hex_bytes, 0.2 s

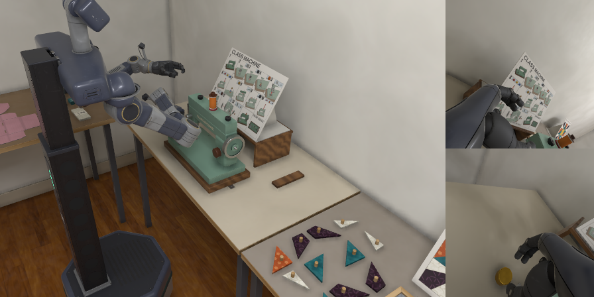R -234 1033 1747, 0 100 0, 45 0 89, 43, tips 15 18 124, 23 76 125, 6 76 125, -10 40 66, -22 39 59. L -220 786 1823, 54 0 -84, -84 -2 -54, 62, tips 15 -8 125, 24 -85 126, 6 -85 126, -10 -40 66, -22 -39 60. Base. Camera 1879, 0 56 83, 100 -1 0

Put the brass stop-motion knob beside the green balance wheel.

8008008008008008007B38008008008008008008008008008008008008008008008008008008008008005BB800800800800800800800800800800800800800800800800800800
